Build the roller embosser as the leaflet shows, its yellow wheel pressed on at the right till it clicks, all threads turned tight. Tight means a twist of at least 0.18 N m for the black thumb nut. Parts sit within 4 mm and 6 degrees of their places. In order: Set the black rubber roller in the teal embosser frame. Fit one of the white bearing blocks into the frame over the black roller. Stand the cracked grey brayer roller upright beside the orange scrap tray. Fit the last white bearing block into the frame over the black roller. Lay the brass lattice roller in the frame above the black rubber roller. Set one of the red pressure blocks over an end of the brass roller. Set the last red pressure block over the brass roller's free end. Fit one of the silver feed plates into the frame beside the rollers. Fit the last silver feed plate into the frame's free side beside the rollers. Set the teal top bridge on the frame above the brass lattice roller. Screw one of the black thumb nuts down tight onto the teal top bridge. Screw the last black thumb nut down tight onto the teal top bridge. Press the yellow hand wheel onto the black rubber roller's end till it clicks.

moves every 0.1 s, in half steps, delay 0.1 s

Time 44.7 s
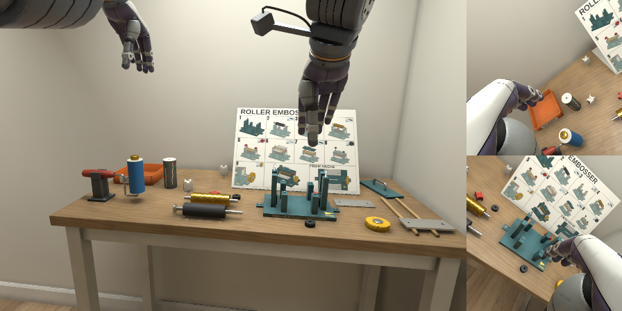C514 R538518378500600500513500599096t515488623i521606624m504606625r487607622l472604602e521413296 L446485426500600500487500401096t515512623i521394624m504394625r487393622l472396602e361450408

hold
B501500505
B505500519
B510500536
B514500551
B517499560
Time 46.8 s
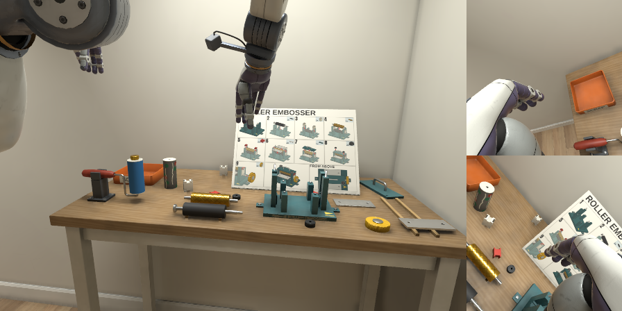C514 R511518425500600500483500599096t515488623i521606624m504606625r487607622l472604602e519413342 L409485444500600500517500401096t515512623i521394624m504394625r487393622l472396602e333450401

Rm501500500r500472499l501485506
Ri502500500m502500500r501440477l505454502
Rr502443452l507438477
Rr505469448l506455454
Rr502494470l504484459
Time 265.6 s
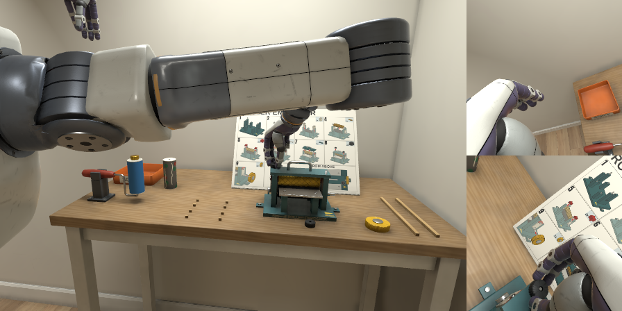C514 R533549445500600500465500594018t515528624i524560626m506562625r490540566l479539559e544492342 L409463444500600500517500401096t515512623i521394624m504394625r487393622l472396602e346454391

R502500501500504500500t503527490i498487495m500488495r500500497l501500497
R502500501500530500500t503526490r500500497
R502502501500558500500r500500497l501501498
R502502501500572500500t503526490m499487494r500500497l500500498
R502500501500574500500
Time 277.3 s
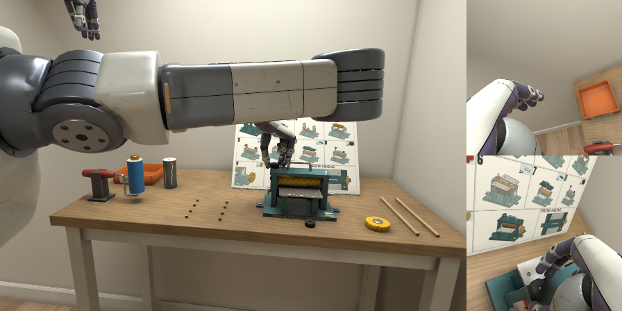C514 R534550445500600500584500554035t514522624i524571625m507572625r490540562l479539557e543496354 L409463444500600500517500401096t515512623i521394624m504394625r487393622l472396602e346454391

R498500499500428500500r500500502l500500502e500450445
R499500497499418502500r500500502
R501500498501416503500t500501500r500500502l500500501
R502500501502418501500r500500502
R502500501503430499500
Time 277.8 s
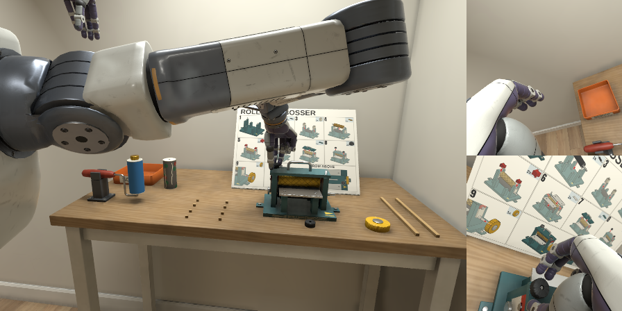C514 R533550445500600499530501595033t515523624i524571625m507571625r490540565l479539560e543486342 L409463444500600500517500401096t515512623i521394624m504394625r487393622l472396602e346454390

R502500501503462499500
R502500501502486501500
hold
hold
Rt500503500i500498500m499497500
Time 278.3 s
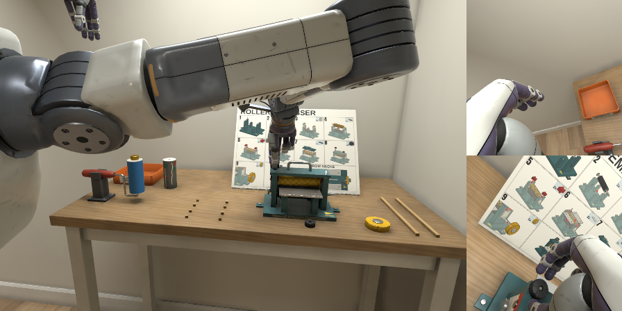C514 R533550445500600500513500599033t515523624i524571625m507571625r490540566l479539560e542485341 L409463444500600500517500401096t515512623i521394624m504394625r487393622l472396602e346454391

Rt500504500i500497500m499496500
Rt500504500i500497500m500496500
Rt500504500i500497500m500496500
Rt500504500i500497500m500496500
Rt500504500i500497500m500496500
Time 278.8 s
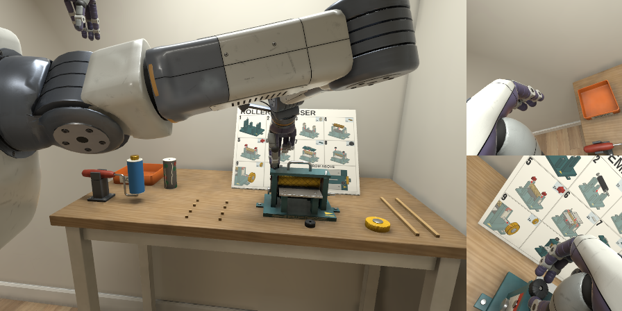C514 R533549445500600500513500599024t515527624i524567625m506565625r490540566l479539560e542485341 L409463444500600500517500401096t515512623i521394624m504394625r487393622l472396602e346454391

Rt500499500i500497501m500496501
Ri500497501m500496501
Ri500496500m500501500
Ri500494500
Ri500494500
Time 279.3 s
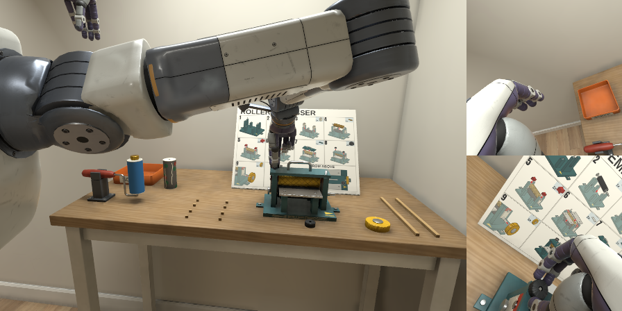C514 R533549445500600500513500599021t515526624i524561626m506563625r490540566l479539560e542485341 L409463444500600500517500401096t515512623i521394624m504394625r487393622l472396602e346454391

Rt500501500i500498500m500499500
Rt501511497i499495497m500494498r500500499l500500499
Rt502520494i498491496m500490496r500500497l501500497
R500500500500502500500t502520494i498490496
R500500500500526500500t502523493i498489496m499490496r500500497l501500497
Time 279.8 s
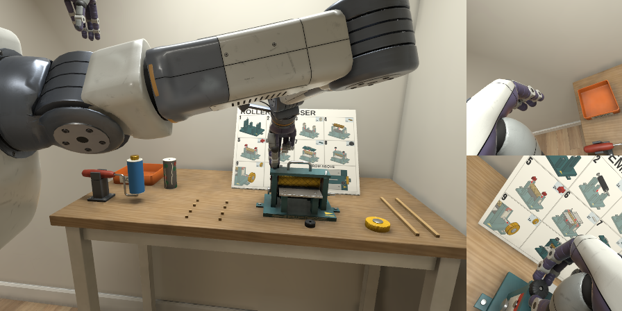C514 R533550445500600500513500599017t516529624i524560625m507562625r490540563l479539557e542485341 L409463444500600500517500401096t515512623i521394624m504394625r487393622l472396602e346454391

R503500499500556500500t502526491i497487495m499488495r500500497l501500497
R503500499500576500500r500500497
R504500500500584500500t505526491i497487495m499486494r500500497l500500498
R504500500500586500500t509529488i497485494m499484492r500500497l500500498
R506500497498584499500t513533486i497485494m499482491l500501498
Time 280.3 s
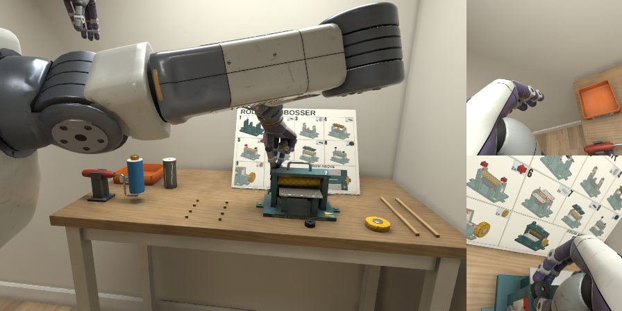C514 R533550446499600501563500578015t507530623i523557624m507563625r490540560l479539554e543488346 L409463444500600500517500401096t515512623i521394624m504394625r487393622l472396602e346454390

R507500495498562499500t518535484m498479489r500501498
R508500493498532499500t521535484m497477488l500501499
Rt525535484i498491496l500501499
Ri498490495m500479490r499501499
Rt526535483m503480490l500501499
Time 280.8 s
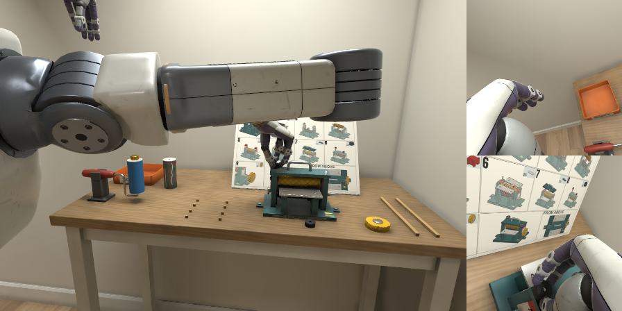C514 R533550446500600501586499551010t503533622i525554624m500561624r490541557l479541552e543497355 L409463444500600500517500401096t515512623i521394624m504394625r487393622l472396602e346454390

Rt516523492i497492496m505488494
Rt500505499i498495499m502499499r501500500
Rt494498500i497496499m499504501r501499501l500499501
Rt494497499i498498499m498507501
Rt498494499i499504499m499510501
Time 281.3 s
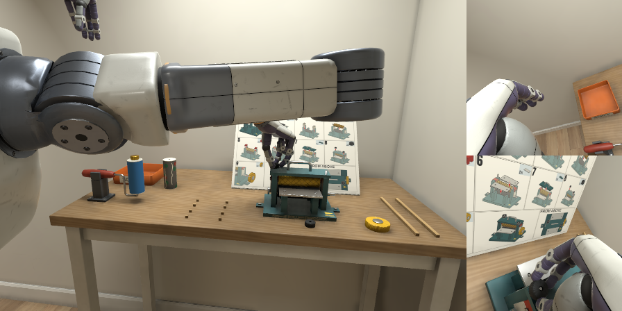C514 R534550445501600501587499550016t503529623i525558625m502563625r491541557l478541552e543497354 L409463444500600500517500401096t515512623i521394624m504394625r487393622l472396602e346454391

Rt506488500i499515499m501511500r499500504l501498502
Rt509491502i499518500m503507501r499499504l501499505
Rt509496502i499511501
Rt506500501i499502501m503501500r500500504l500500503
Rl500500503
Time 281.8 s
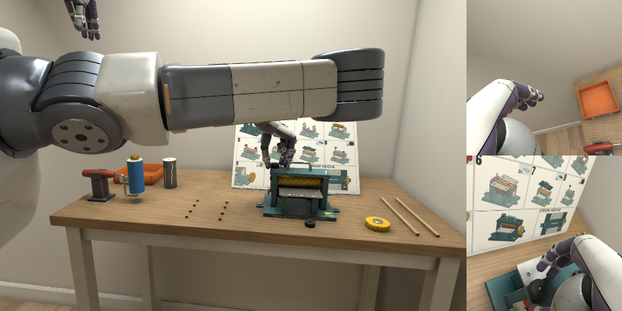C514 R534550445500600500586500550040t512520624i524575625m504573626r490540562l479539557e543497354 L409463444500600500517500401096t515512623i521394624m504394625r487393622l472396602e346454391

Rt502500500r500501503l500500502
Rr500500502l500500502
R500492500
R502472496500502500500r500500501
R509452484500508500500
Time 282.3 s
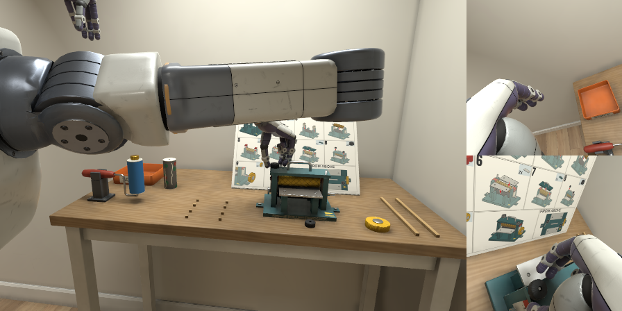C514 R534547445500600500587500550039t514520624i523573625m506574625r490540566l479539560e543497354 L409463444500600500517500401096t515512623i521394624m504394625r487393622l472396602e346454391

R523444458498524499500
R536454433496538500500
R545486417494546499500e500466457
R547520414494548499500e498466458
R546544418494548499500
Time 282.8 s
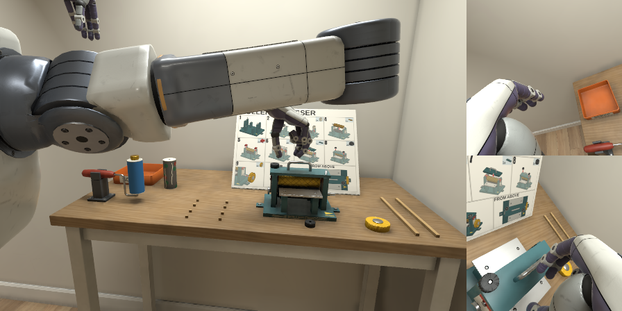C514 R543541428500600497598500519039t515520624i523573625m506574625r490540566l479539560e543488345 L409463444500600500517500401096t515512623i521394624m504394625r487393622l472396602e346454391

R543560425494544499500
R534574437496536500500
R527584451496528500500
R518592467497520501500
R512588482498512499500
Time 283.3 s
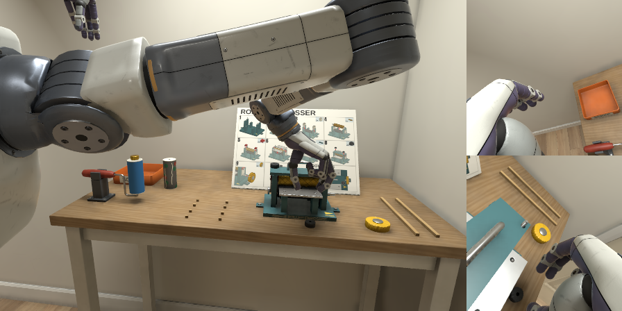C514 R551558413499600494600500491039t515520624i523573625m506574625r490540566l479539560e542484341 L409463444500600500517500401096t515512623i521394624m504394625r487393622l472396602e346454391

R505574491
R502550496500502500500
R498524499
R500506500
hold
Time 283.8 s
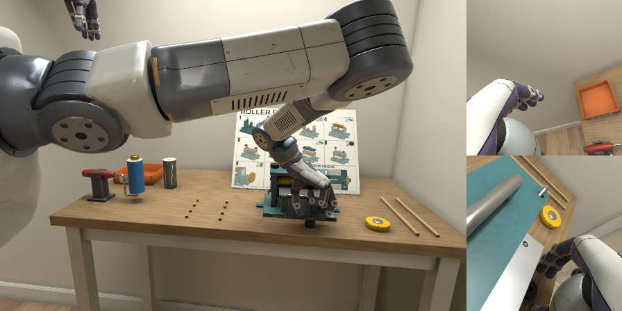C514 R552572411499600493599500486039t515520624i523573625m506574625r490540566l479539560e543487345 L409463444500600500517500401096t515512623i521394624m504394625r487393622l472396602e346454391

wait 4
R500498500
hold
hold
R500514500
R501526503
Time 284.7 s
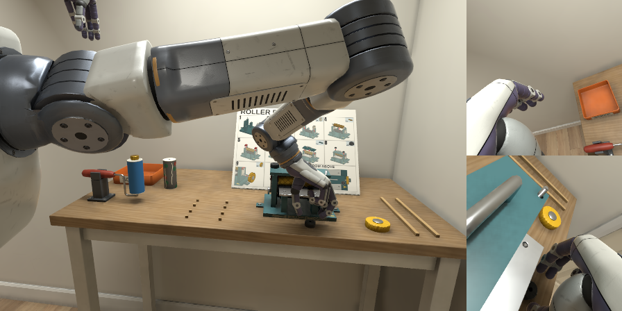C514 R552572412499600493599500487039t515520624i523573625m506574625r490540566l479539560e543488345 L409463444500600500517500401096t515512623i521394624m504394625r487393622l472396602e346454391

R499532502
R500528500
R501518498
hold
hold
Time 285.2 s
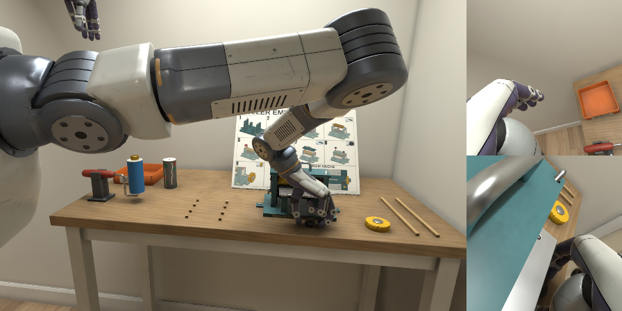C514 R552578412499600493599500487039t515520624i523573625m506574625r490540566l479539560e543490347 L409463444500600500517500401096t515512623i521394624m504394625r487393622l472396602e346454391

hold
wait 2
Rt500504500i500495500m500496500
hold
Rt500504500i500495500m501496500
Rt500504500i500495500m501496500
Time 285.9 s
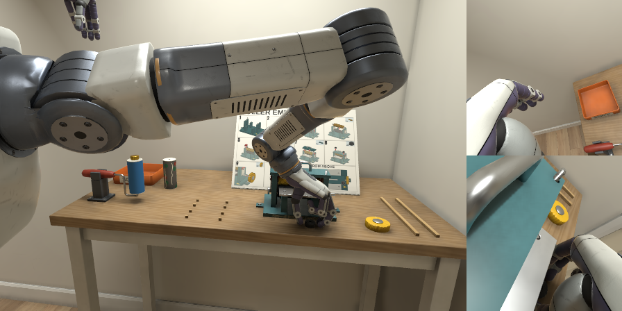C514 R552578412499600493599500486031t515524624i523569626m506570625r490540566l479539560e543490347 L409463444500600500517500401096t515512623i521394624m504394625r487393622l472396602e346454391

Ri500495500m500496500
Rt500503500i500494499m500495500
Rt500504500i500494499m500495500
Ri500495500m500495500
Rt500499500i500501500m500495500
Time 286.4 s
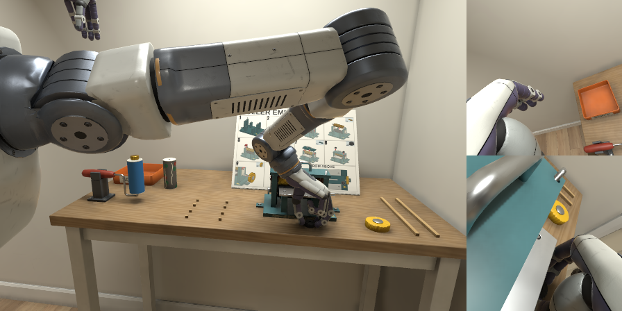C514 R552578412499600493599500486021t515527624i524563625m507563625r490540566l479539560e543490347 L409463444500600500517500401096t515512623i521394624m504394625r487393622l472396602e346454391

Rm500495500
Rt501507499i500497499m500498499r500500499l500500499
R500500500t501514497i499494499m500498498r500500497l501500497
R500486500500498500500t501516496i499493499m499497498
R500462500t501511497i499495499r500500497l501501497
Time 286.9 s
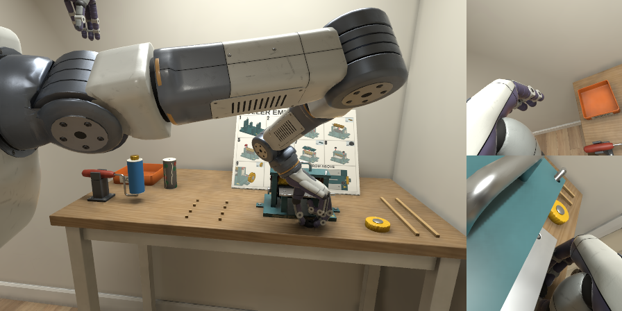C514 R552578412499600493599500487018t515529624i524562625m507562625r490540564l479539558e543490347 L409463444500600500517500401096t515512623i521394624m504394625r487393622l472396602e346454391

R501436503500494500500i499493498m500495498r500500497l501500497
R503414504500486500500t501510497r500500497l500500498
R504408505500470500500t501511497m500494497r500500497l500500498
R507420508500454500500r500501497l500500498
R508444511500444500500t501512497i499493498l500501498
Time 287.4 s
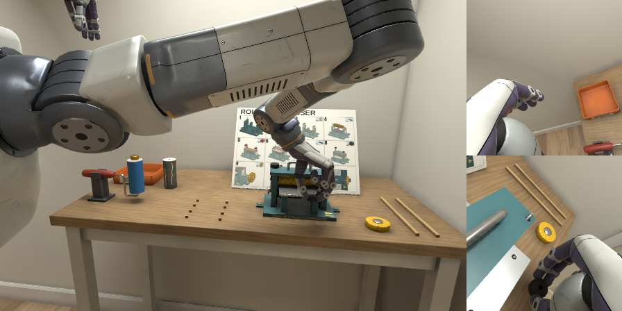C514 R553557413500600493600500508018t515529624i524562625m506561625r490540559l479540554e541480337 L409463444500600500517500401096t515512623i521394624m504394625r487393622l472396602e346454391

R509464514500440500500r500501498l500501498e487472452
R509478512500440500500t502514496i499492497m500494498
R511482513500440500500t502515495i498491497r499501499l500501499
R509484512500440500500t502516495m500493497r499501499l500501499
R509482512500440500500
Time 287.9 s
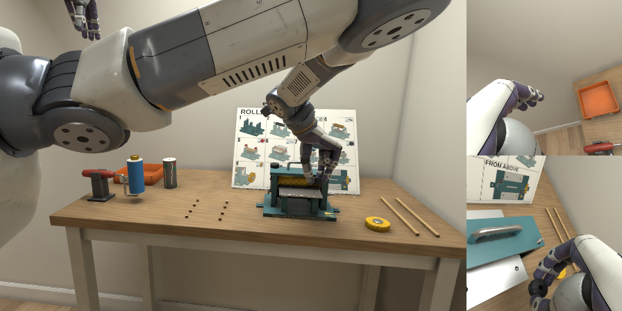C514 R555550416504600494581500558017t515530624i523562625m507561625r490542557l478541551e538473326 L409463444500600500517500401096t515512623i521394624m504394625r487393622l472396602e346454391

R509482512502440501500m499493497r500501499
R509482512502440501500
R509484512500440500500
R510486510500440500500
R510490510500440500500e509532484
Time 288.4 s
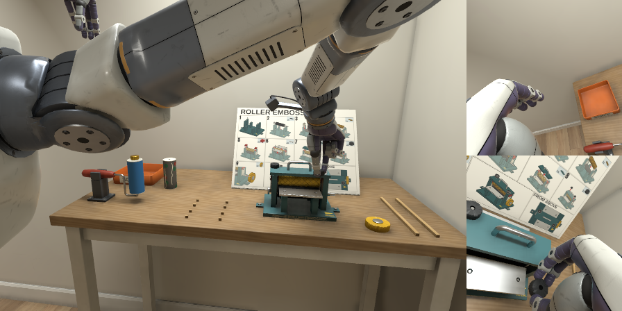C514 R558546420506600497540501592017t515530624i523562625m506561625r490542556l478542551e536471321 L409463444500600500517500401096t515512623i521394624m504394625r487393622l472396602e346454391

R509490512503440499500e516552488
R509494512500438500500
R509496512500438500500
R509496514500438500500
R509498514500440500500
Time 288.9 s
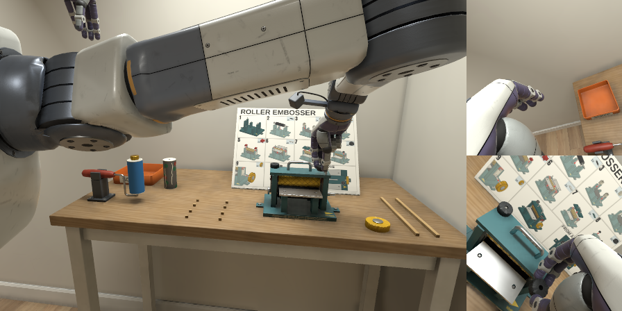C514 R560544423507600501486500599017t515530624i523562625m506561625r490542556l478542551e541486321 L409463444500600500517500401096t515512623i521394624m504394625r487393622l472396602e346454391

R509498512500440500500
R509498512500440500500
R511500513500440500500
R511500513499438497500
R509500512499438497500
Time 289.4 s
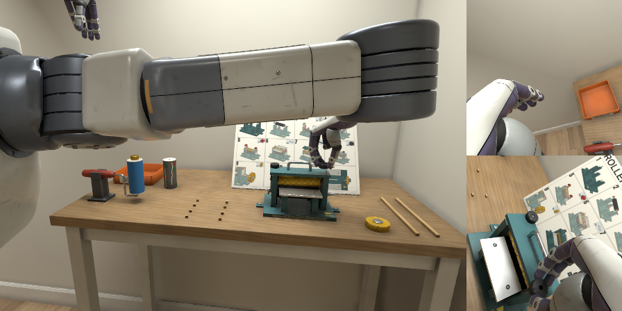C514 R563544426505600504441499581017t515530624i523562625m506561625r490542556l478542551e544495331 L409463444500600500517500401096t515512623i521394624m504394625r487393622l472396602e346454391

R509500512500440500500t501515496i499491497r500501500
R509500512500442500500
R511500513498442499500
R508504511498450499500
R505512507498464499500
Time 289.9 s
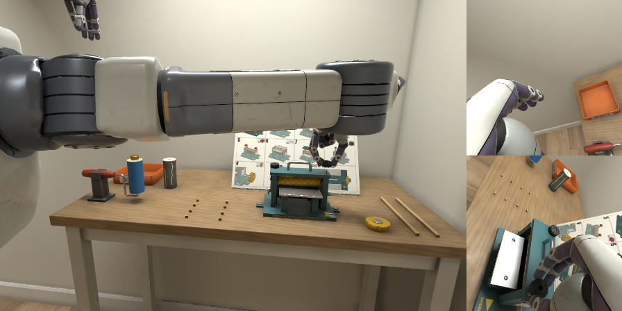C514 R565544429502600507407499536017t514529624i524562625m506561625r490543556l478542551e543501355 L409463444500600500517500401096t515512623i521394624m504394625r487393622l472396602e346454391

R503514504498480499500
R502508501
hold
hold
hold
R500504500503500504500
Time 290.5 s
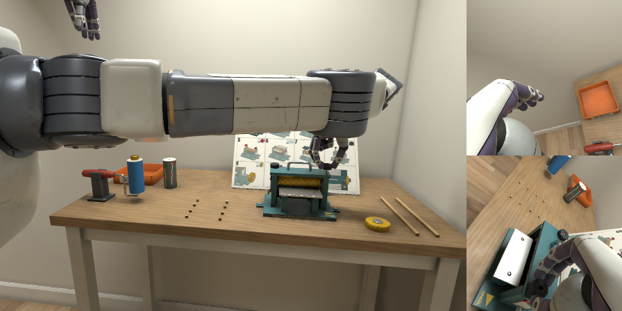C514 R566546430502600507404500527017t514529624i524562625m506561625r490543556l478542551e542503360 L409463444500600500517500401096t515512623i521394624m504394625r487393622l472396602e346454391

R502508501503500506500
R503508499502500505500
R502506501
R499502502
hold
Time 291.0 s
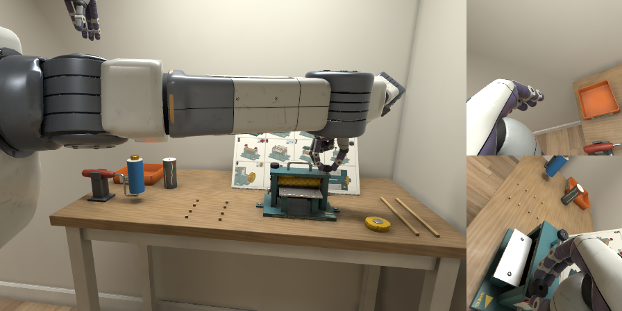C514 R566547430498600508404496527017t514529624i524562625m506561625r490543556l478542551e542503361 L409463444500600500517500401096t515512623i521394624m504394625r487393622l472396602e346454391

R498500499
hold
R501502498
hold
hold
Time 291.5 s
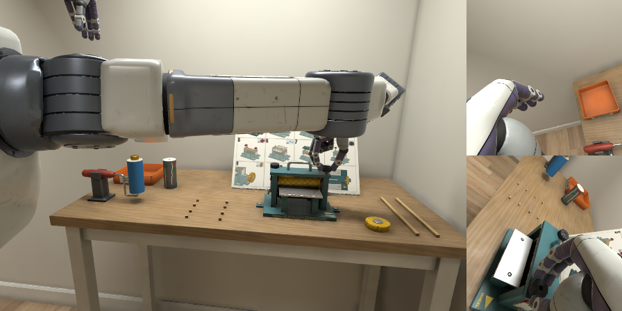C514 R566547430499600508404496527017t514529624i524562625m506561625r490543556l478542551e542503360 L409463444500600500517500401096t515512623i521394624m504394625r487393622l472396602e346454391

R500502500
hold
R499502502
hold
hold
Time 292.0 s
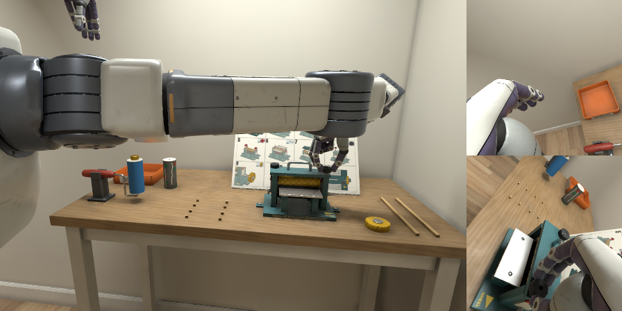C514 R565548430498600508404496527017t514529624i524562625m506561625r490543556l478542551e542503360 L409463444500600500517500401096t515512623i521394624m504394625r487393622l472396602e346454391

hold
R500504500
R500506500500506500500
R500506500500540500500
R500502500501576498500
R498502499503596499500m500495498
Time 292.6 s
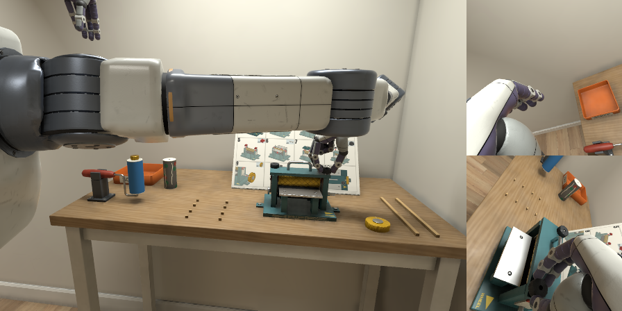C514 R566549430500600508407497537017t514529624i524561625m506560624r490543556l478542551e543502356 L409463444500600500517500401096t515512623i521394624m504394625r487393622l472396602e346454391

R498502499502600501500e501462389
R499502502502600501500
R499502502502594501500t505515496
R497502501502562501500
hold
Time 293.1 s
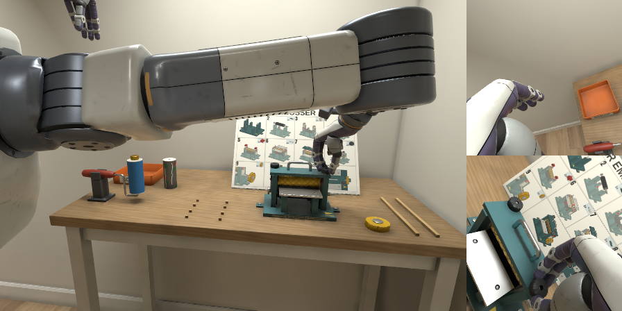C514 R566549430506600505474497596017t513530624i524561625m506561625r490543556l478542551e543489330 L409463444500600500517500401096t515512623i521394624m504394625r487393622l472396602e346454391

R499502502502504501500
hold
hold
R499500502494500506500t502508498i499496499m500497499
R501500503489498512500t499500500i500499500m500499500
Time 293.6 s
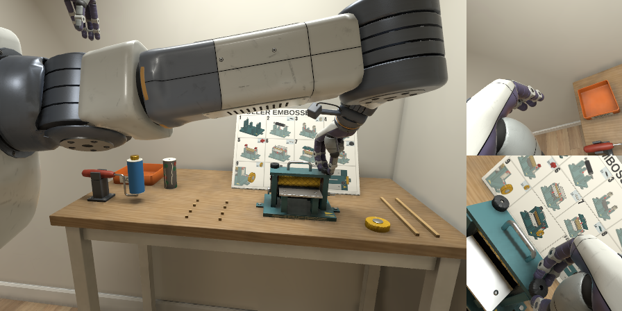C514 R566549430506600505479496598017t513530624i524561625m506561625r490543556l478542551e543489330 L409463444500600500517500401096t515512623i521394624m504394625r487393622l472396602e346454391

R500500500490498510500t500498500i500502500m500502500
R500500496495500504500t500496500i500504500m500504500
R498500492t501490500i500512500m500513500r500499502l500499501
R500500491t502483500i500519500m500521500r500500504l501497503
R516500491t502487500i500515500m500519499r500498506l501498505
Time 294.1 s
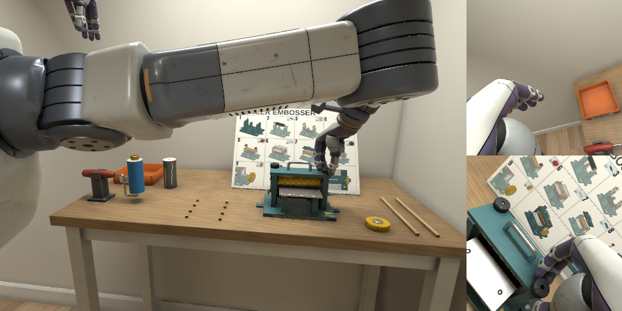C514 R565549430500600500478500598029t513524624i524567625m506567625r490543557l478541551e543490332 L409463444500600500517500401096t515512623i521394624m504394625r487393622l472396602e346454391

R534500491m500509500r500499503
R539500487m500501500r500500502l500500502
R531500480m500498501r500500502l500500502
R521500470
R510500465r500500502l500500502
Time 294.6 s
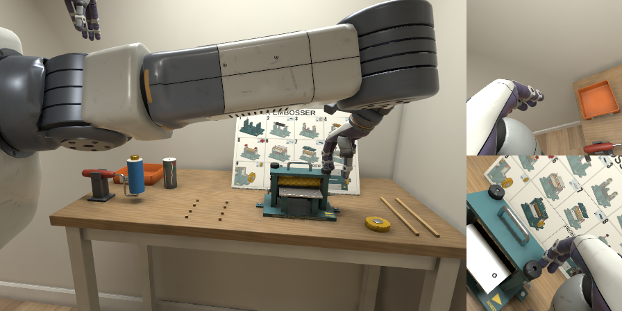C514 R573549425500600500478500598057t514511624i524583625m506583625r490541563l479539557e543491330 L409463444500600500517500401096t515512623i521394624m504394625r487393622l472396602e346454391

R499500463r500500502l500500502
R484500466i501496500
R458500473i502494500r500499501
R435500481i502495501r500499501
R439500499i503501501
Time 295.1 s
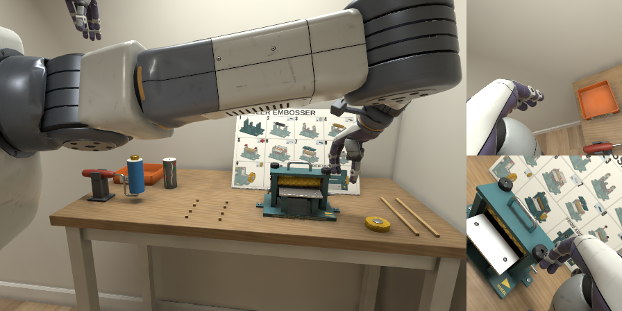C514 R569549417500600500479500598055t514511624i523579625m505582625r490541565l478539559e541487321 L410463444500600500517500401096t515512623i521394624m504394625r487393622l472396602e346454391

R455504516i501502500
R473506529m502506501
R488506535m502508501
R503506536m501510501
R517504532m500508501
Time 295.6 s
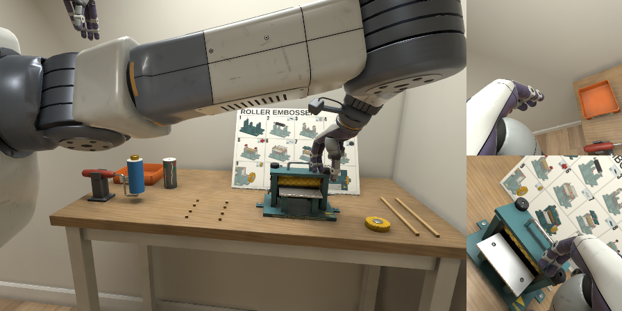C514 R561549422500600500478500598056t514511624i524582625m508581625r490540566l478539559e541487325 L409463444500600500517500401096t515512623i521394624m504394625r487393622l472396602e346454391

R539500525
R553500515m499499500
R549500502m499497500
R536500488i499500500m499496499
R521500477i499498500m500498500
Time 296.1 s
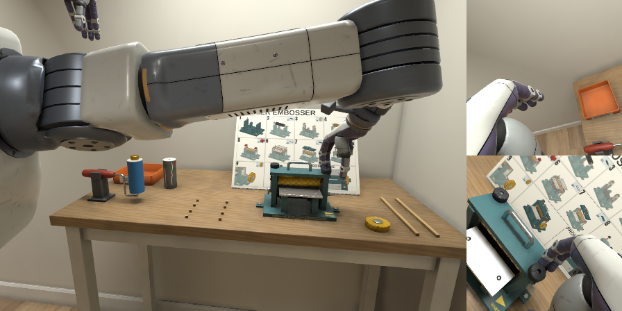C514 R571549426500600500478500598059t514511624i525584625m507585626r490540566l478539559e543490331 L409463444500600500517500401096t515512623i521394624m504394625r487393622l472396602e346454391

R512500470m500499500
R497500469i500496500
R483500468i500494500
R457500475
R436500484i502497500
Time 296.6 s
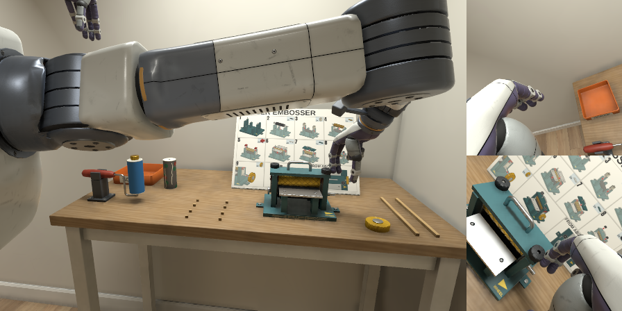C514 R573549418501600500479500598056t514511624i521580625m506583625r490540566l478539559e541488323 L410463444500600500517500401096t515512623i521394624m504394625r487393622l472396602e346454391

R441500500i503502500
R454504514i501502500
R473506529i500503500m502507501
R488506535m501508501
R503506536m501510501
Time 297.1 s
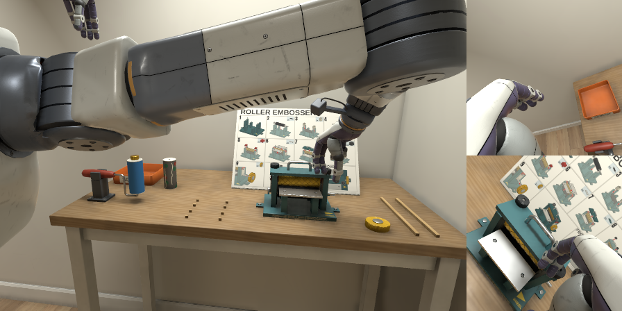C514 R561549420500600500479500598054t514511624i524581625m507577624r490540566l478539559e541487323 L409463443500600500517500401096t515512623i521394624m504394625r487393622l472396602e346454391

R511504531m500508501
R510500519
Rm499499500
Rm499496500
hold
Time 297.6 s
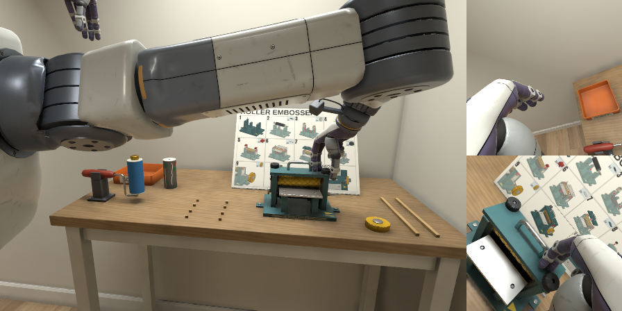C514 R563549425500600500478500598058t514511624i523582625m507586625r490540566l478539559e542488327 L409463444500600500517500401096t515512623i521394624m504394625r487393622l472396602e346454391

hold
R528500506
R553498511
R554500502
R536502488
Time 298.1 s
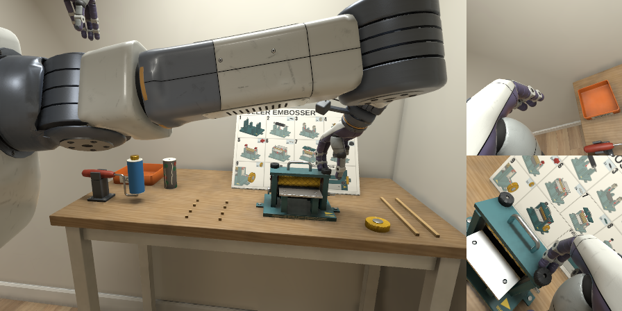C514 R568549426500600500478500598058t514511624i524583625m506583626r490540566l478539559e543490330 L409463444500600500517500401096t515512623i521394624m504394625r487393622l472396602e346454391

R520500476
R509498471i500497500
R497498469
R482500470i501495500
R457500475i502494500e489476465
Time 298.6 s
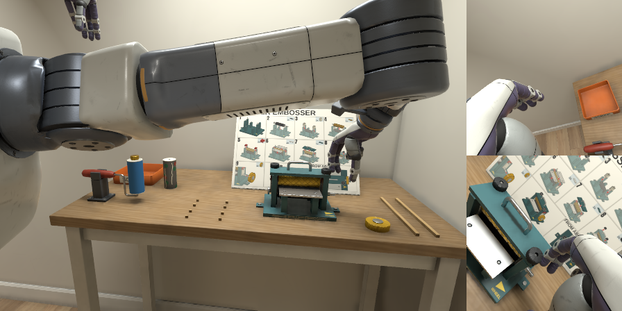C514 R574549421501600500479500598059t514511624i522586625m506583626r490540566l478539559e542490327 L409463444500600500517500401096t515512623i521394624m504394625r487393622l472396602e346454391

R438500485
R443500501i503502501
R455502516i500502500
R474506527i500502500m502507501
R488506535i499502500m501508501
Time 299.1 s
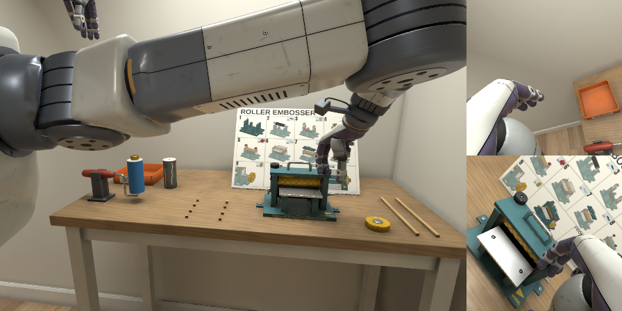C514 R562548418501600500479500598053t514511624i524581625m506577624r490540566l478539559e540485322 L409462443500600500517500401096t515512623i521394624m504394625r487393622l472396602e346454391

R502506535m501509501
R517504532m500508501
R539500525m499505501
R555500516m499500500
R551500502m499497500
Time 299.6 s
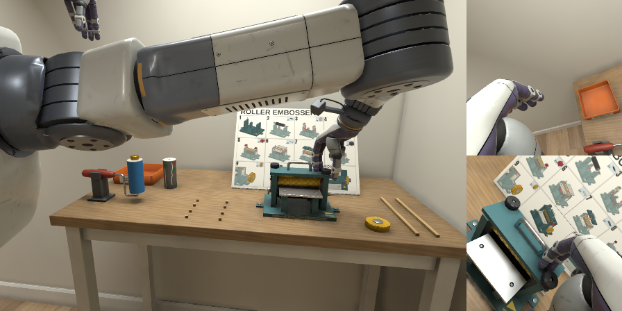C514 R567549426500600500478500598059t515511624i524582626m507586626r490540566l478539559e543489330 L409463444500600500517500401096t515512623i521394624m504394625r487393622l472396602e346454391

R535500489
R520500476i500498500
R510500469m500499500
R497500469i500497500
R482500470i501494500
